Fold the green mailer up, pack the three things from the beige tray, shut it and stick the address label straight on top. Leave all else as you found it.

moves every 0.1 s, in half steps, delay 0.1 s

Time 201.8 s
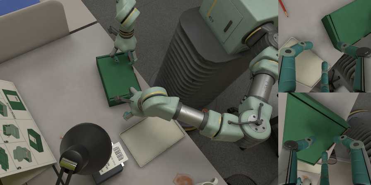C563 R509702391505599486594500533045t500470647i526515647m473515647e510641469 L521695330481593530462465585063t500540647i534480647m466480647e601638295

R434488525477500483500t500505498i494497498m505497498 L492486430473460517500t500498500i498501500m502501500
R434488525479500483500t500510497i488493496m511494496 L494486427474458519500t500493498i491505497m509505497
R434488525479500481500t500502500i498499500m502499500 L492488430474460521500t500495500i496502500m504502500
R434488525479498483500t500504499i495497498m505497499 L492490430475460523500t500493499i493504498m507504498
R436488525479498483500t500495502i506503503m495503503 L492490430477460524500t500500501i500500501m500500501
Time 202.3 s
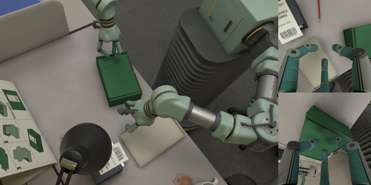C563 R495700395518594471594493535024t500479645i516510644m483510644e509645478 L519692314465593504441475577038t500528646i523487645m477487645e608635292

R443490521481498484500i505503502 L492490430480460526500t500497499i496502499m504502499
R451492519484500486500 L492492430480462528500t500492497i490506496m510506496
R468492512 L492502430481464530500t500498500i499501500m501501500
L493516434483466529500t500503502i504498502m496498502
R499496502498500499500 L496544452488474524500i507496503
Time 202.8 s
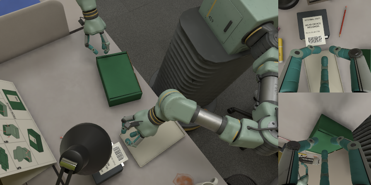C563 R484698399529587460592487537035t500474647i522513647m478513647e509647479 L516691298451584478426473562022t500521644i515491643m484491643e613636290

R502498501 L496566470492484517500
L498574486t500501500
L499568494
L500544500
hold
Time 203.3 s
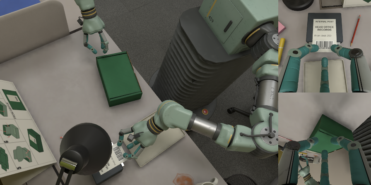C563 R483698399529586459592486537035t500474647i522513647m478513647e509648479 L515703290445577467423468555035t500526647i522487646m478487646e614645289

hold
hold
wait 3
R504498499 L501496504
L499496504
hold
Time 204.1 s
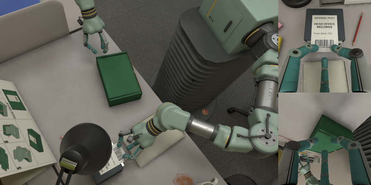C563 R483698399529586459592486537035t500474647i522513647m478513647e509648479 L515706290445577467423468555035t500526647i522487646m478487646e614647289

hold
hold
L488498493e481498507
L474500486e472498511
L464502480
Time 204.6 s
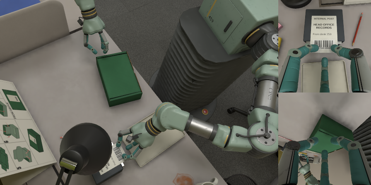C563 R483698398529586459592486537035t500474647i522513647m478513647e509648479 L514706290445577467423468555035t500526647i522487646m478487646e613647289

L464502480t500497500i498501500m502501500
L478498487t500496498i495503498m505503498
L493492496t500497500i498501500m502501500
L503488503
L507484504t500497500i497502499m504502499
